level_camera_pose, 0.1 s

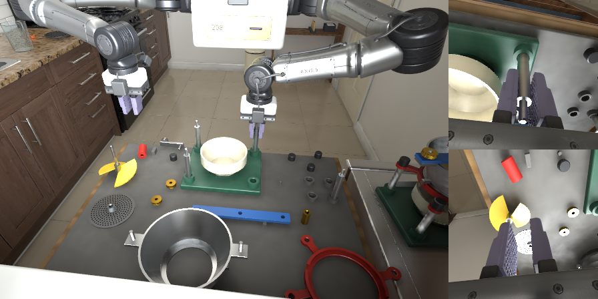R -248 351 645, 0 100 0, 99 0 -12, 19. L 93 435 655, 0 100 0, 99 0 -12, 15. Base. Camera 549, 0 61 79, 100 0 0
R438588411500600500599500488019 L523609414500600500599500488015 B500500500

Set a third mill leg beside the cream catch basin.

L523611414500600500599500488000
